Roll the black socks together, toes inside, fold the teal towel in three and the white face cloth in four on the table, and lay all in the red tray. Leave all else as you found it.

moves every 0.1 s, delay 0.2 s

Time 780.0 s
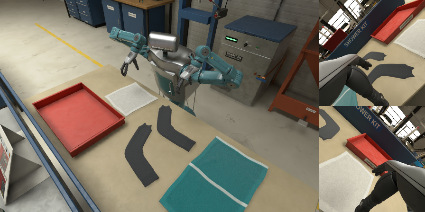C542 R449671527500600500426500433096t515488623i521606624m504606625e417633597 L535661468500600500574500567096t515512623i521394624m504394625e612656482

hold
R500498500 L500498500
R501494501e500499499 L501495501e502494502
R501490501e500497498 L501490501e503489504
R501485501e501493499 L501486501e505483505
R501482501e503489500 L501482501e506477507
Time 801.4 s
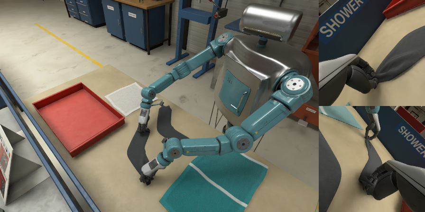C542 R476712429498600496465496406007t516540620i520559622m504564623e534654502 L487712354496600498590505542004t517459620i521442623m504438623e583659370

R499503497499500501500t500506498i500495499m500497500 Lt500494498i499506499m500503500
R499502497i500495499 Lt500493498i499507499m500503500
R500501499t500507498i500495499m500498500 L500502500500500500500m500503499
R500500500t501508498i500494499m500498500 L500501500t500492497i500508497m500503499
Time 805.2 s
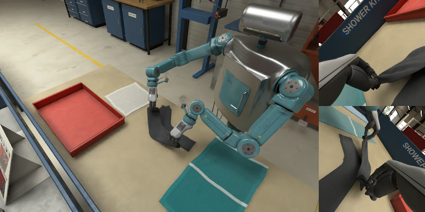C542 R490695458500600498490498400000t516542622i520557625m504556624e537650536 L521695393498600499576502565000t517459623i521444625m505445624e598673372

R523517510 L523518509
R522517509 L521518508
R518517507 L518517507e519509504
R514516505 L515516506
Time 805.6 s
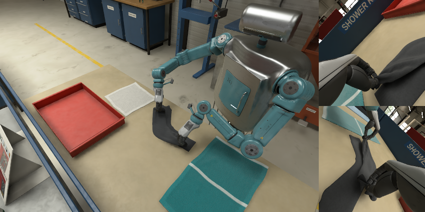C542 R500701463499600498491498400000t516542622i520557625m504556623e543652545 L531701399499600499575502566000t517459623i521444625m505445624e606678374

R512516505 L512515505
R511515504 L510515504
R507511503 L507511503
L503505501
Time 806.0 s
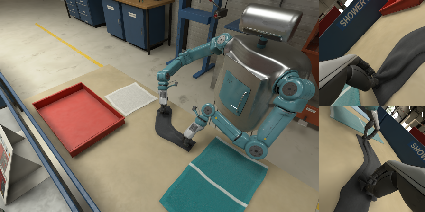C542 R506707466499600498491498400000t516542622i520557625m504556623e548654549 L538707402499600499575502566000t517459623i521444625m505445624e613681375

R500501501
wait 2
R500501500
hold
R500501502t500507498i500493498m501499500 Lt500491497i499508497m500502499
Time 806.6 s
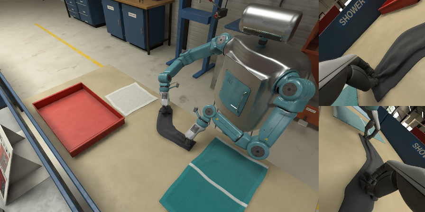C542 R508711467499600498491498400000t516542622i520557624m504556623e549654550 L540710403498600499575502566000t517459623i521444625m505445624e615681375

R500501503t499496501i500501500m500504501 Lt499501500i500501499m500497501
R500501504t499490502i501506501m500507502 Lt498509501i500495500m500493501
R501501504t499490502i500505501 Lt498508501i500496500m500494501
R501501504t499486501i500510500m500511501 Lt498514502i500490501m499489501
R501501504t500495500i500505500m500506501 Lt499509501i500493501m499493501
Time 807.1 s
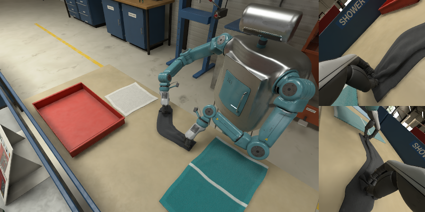C542 R508711468499600498491498400009t516536624i521560625m504560625e549654550 L540711403498600499575502566006t516463623i521442625m505442625e615681375

R500501504t500493500i501510500m500510501 Lt500511500i500488500m499488500
R500501503t500498500i501507500m500506500 Lt500503500i500493500m500493501
R500501503t500492500i500511500m501511500 Lt501505500i500488500m500489501
R501501503t500496500i500507500m501507500 Lt500502500
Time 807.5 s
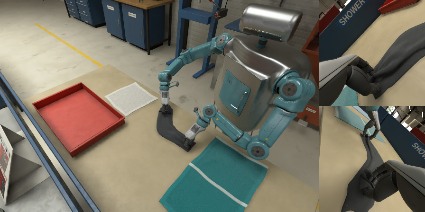C542 R509711470499600498491498400026t515527624i521569625m504569625e550653552 L540711403498600499575502566027t515475624i521433625m504432625e615682375

R501501504t500492500i500510500m501511500 Lt500507500i500487500m500487500
R500498504t500490500i500512499m500513499 L500498499t500507500i500488500m500488500
R500485503i500511499m500512499 L500485499
R500472503t500495500i500504500m500506500 L501473497500501500500i500496500m500496500
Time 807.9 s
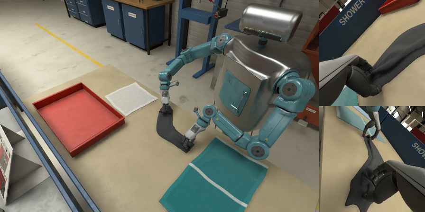C542 R509711471499600498491498400043t515521624i521579625m505579625e550653553 L540711403499600499575502566043t515479624i521421625m504421625e615682375

R500472504i500496501m499496501 L506471489500504500500t500501500i500505500m500505500
R501479506m499497501 L513476479500508500500t500499500i500504500m500503500
R501487506499499500500i500494500m500495500 L521482466500513499500i500505500m500505500e523489458
R500493507498500500500t500501500i500496500m500495500 L526487458500517499500t500498500i500505500m500505500
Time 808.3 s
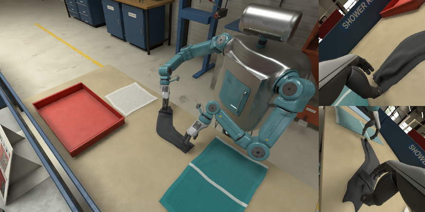C542 R509702473499600498491498400057t515514624i521585625m505587625e550649556 L541702401498600499577502564053t515483624i521416625m504416625e614680373

R500497506498500500500 L528489455500519499500i500505500
R501497507498500500500t500499500i500500501m500499500 L528489454500519500500t500498500i500505500m500505500
R501496507t500505500i500497500m500499500 L523488453501519500500i500501500m500501500
R501496507499500500500t500502500i500498500m500498500 L521489453501518499500t501493499i500503500m500502500
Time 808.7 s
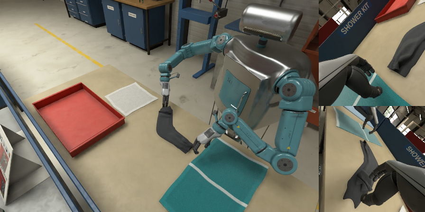C542 R509698476499600496492496400050t515514624i521579625m504580625e551646559 L553695382499600499591501541044t515482624i521423625m504423625e628674353

R500497507498500500500t500503500i500497500m500498500 L523490457500517499500t501500500i500500501m500501500
R500498507t500499500i500499500m500500501 L527490462500515500500t500494499i500504500m500503500e543419462
R500498506499500500500t500501500m500500501 L524491470500512500500t500501500i500502500
R500498503t500507499i500495499m500497499 L516494478500509500500t500496500i500504500
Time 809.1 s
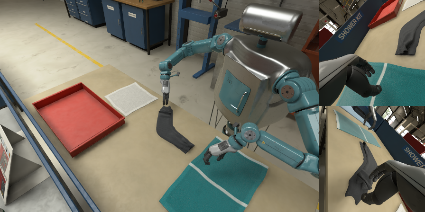C542 R509696479499600493492493401046t515517624i521577625m504578625e553644562 L563690362499600500599501516038t516478624i521425626m504425625e649651332

R500499502t500500501i500499500m500499499 L511496484500507500500t500502500i500501500m500501500e492414486
R500499502499500500500t500499500i500501500m500498499 L510496486500507500500e481414492
R500499503m500499500 L511495485500507499500i500499500e484432501
R500499503 L511496486500506499500e491455505
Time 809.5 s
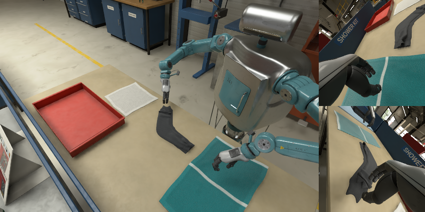C542 R510695480499600492491492401042t515519624i521574625m504577625e554643563 L570687354499600500600501502034t515477624i521429625m504427625e655615322

L507497490500504500500
L503499496
R500500500
hold
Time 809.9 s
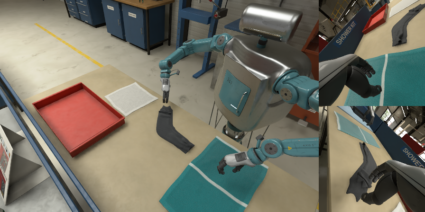C542 R510695481499600492492492401044t515517624i521576625m504576625e554642564 L574686349500600500600500495036t515479624i521428625m504428625e651594323

hold
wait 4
R498515499499499500500
R496529498499498500500
R495533498499497500500
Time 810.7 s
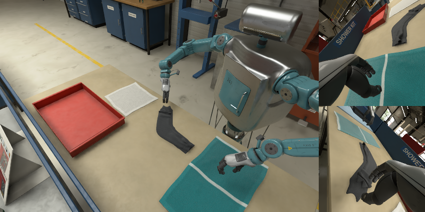C542 R509696481499600491492491401044t515517624i521576625m504576625e554642564 L574686349500600500600500495036t515479624i521428625m504428625e651594323

R495529498
R498522498
R500515499t500503500i500498500m500498500
R500507499499499501500i500499500m500500501
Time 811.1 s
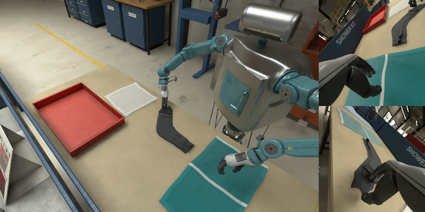C542 R508709480500599490495490401044t515517624i521576625m504576625e554649560 L574686349500600500600500495036t515479624i521428625m504428625e651594323

R500504498498499500500t500508499i500496499m500499500
R500504497497500500500t501514498i500493499m500497499
R500504497497500500500t501514498i500493499
R500504497497500500500t501515497i499492499m500495499
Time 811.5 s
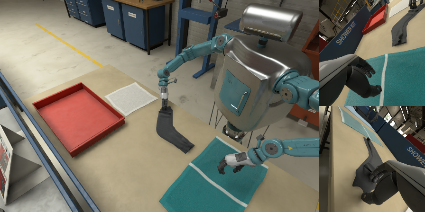C542 R507711480499599489495489401040t515519624i521574625m504575625e555650559 L574686349500600500600500495036t515479624i521428625m504428625e651594323

R500503497497500500500t500508499m500496500
R501502497497500500500t500507499i500494499m500495500
R500501497497500500500t500503500m500496500e500499500
R500501497497500500500t500505499i500495499m500495499
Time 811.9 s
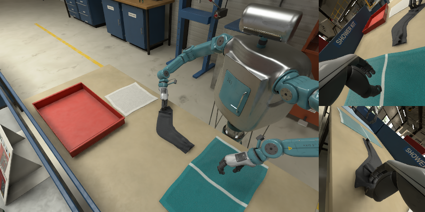C542 R507712478499599485496485401017t516535621i520565624m504570624e555652558 L574686349500600500600500495036t515479624i521428625m504428625e651594323

R500501497t500502500i500497500m500497500 L500500500
R500501497498500500500t500505499i500496500m500496500
R500500497498500500500t500505499i500495500m500496500
R500499498498500500500t500506499i500495499m500496500
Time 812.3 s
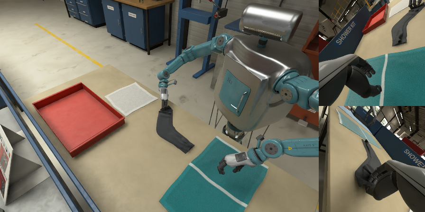C542 R507712477499598482495482402008t516539621i521560623m504565624e555652558 L574686349500600500600500495036t515479624i521428625m504428625e651594323

R500498499t500506499i500495499m500496500
R500497500t500507498i500495498m500496499
R500495499501500500500i499494498m500496499
R500484494504500500500t501508497i499493498
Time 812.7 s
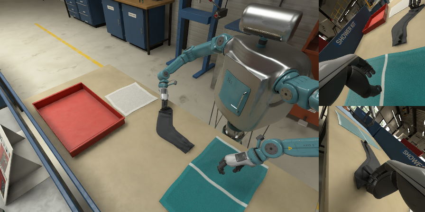C542 R507711476499598479495479402002t516542621i521558623m504560624e555652558 L574686349500600500600500495036t515479624i521428625m504428625e651594323

R501475487508500500500m500497499
R502475478512500499500t501508497m500497499
R503481472514500499500t501509497i500493498
R503490468517500499500m500497499
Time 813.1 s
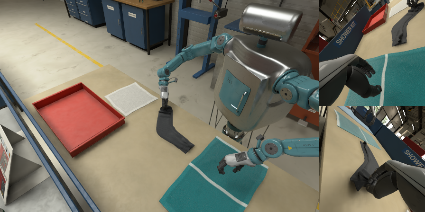C542 R508704473499599488495488401001t516542621i520557624m504559624e553650557 L574686349500600500600500495036t515479624i521428625m504428625e651594323

R503498468519500499500i500492498
R502506471520501499500t501510496i500492497m500496499
R502513474520501499500
R502517476520500499500i499492497
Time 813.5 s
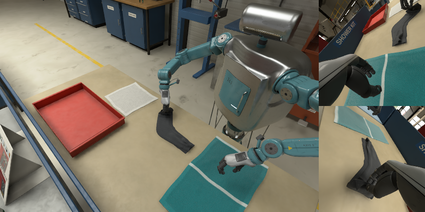C542 R509701460500599514496514401001t516542622i521557624m504558623e542651543 L574686349500600500600500495036t515479624i521428625m504428625e651594323

R502516478519500499500i499492497
R501510484512500500500t500506498i500495498m500499500
R501503491t499497501i500501500m500503501
R500500495t499485502i500511501m500510501
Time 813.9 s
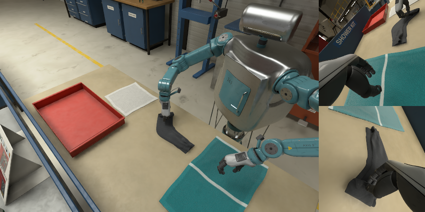C542 R510707451502591541495541409000t516541622i521556624m504557624e534652522 L574686349500600500600500495036t515479624i521428625m504428625e651594323

R500498495499500500500t499482502i500514501m500512501
R500483497492500500500
R500469502485500501500t500497501i500502501m500501501
R501469516480500501500t500497500i500503500m500503500
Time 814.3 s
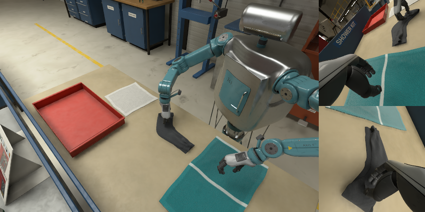C542 R510706449502591541495541409025t515527624i521567625m504567625e533652517 L574686349500600500600500495036t515479624i521428625m504428625e651594323

R502477529476499501500i500501500m500502500
R502484539474499501500t500494500i500505500m500506500
R502488542475500501500i500504500
R501494528484500500500
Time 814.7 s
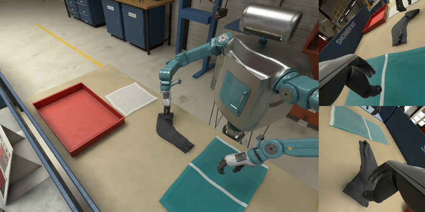C542 R510695456500599510495510401032t515523624i521571625m504571625e538651535 L574686349500600500600500495036t515479624i521428625m504428625e651594323

R500498510494500500500
hold
hold
hold
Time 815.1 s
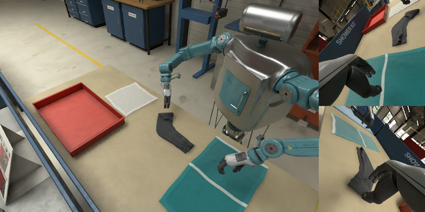C542 R511692465499600491495491401040t515519625i521574625m504574626e547648553 L574686349500600500600500495036t515479624i521428625m504428625e651594323

hold
R500501501
hold
hold
hold
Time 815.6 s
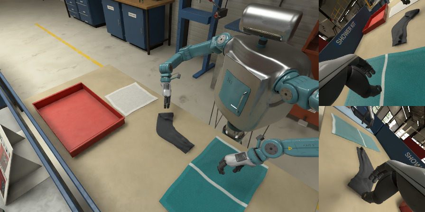C542 R511692465499600491495491400040t515519625i521574625m504574626e548648553 L574686349500600500600500495036t515479624i521428625m504428625e651594323

R500516495495500500500m500499500
R501531490489500501500t500501500i500499500
R501536489487499501500
R501533490489499501500
R500526493493500500500
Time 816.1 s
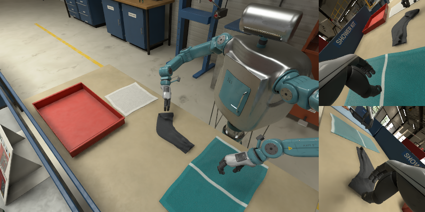C542 R511699462499599484495484401040t515519625i521574625m504574626e550652553 L574686349500600500600500495036t515479624i521428625m504428625e651594323

R500518497497500500500t500503500i500498500m500497500
R500509498497500501500t500505500i500496500m500495500
R501506498496500501500i500496500m500494500
R501506497495500500500t500504500i500496500m500494500
